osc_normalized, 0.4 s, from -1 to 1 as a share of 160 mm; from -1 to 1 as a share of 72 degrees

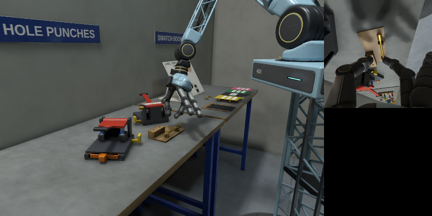R 478 -199 95, 22 28 -93, -63 77 8, 25, tips 0 -25 176, 30 125 157, 0 23 178, -30 125 157. Base. Camera 589 745 378, -6 -96 -26, -100 7 -1

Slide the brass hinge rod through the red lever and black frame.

[-0.209, -0.187, -0.116, 0.002, 0.005, 0.181, 0.66, 0.000, 0.000, 0.000, 0.000, 0.000, 0.000, 0.000, 0.000, 0.000, 0.000, 0.000, 0.000, 0.000, 0.000, 0.000]
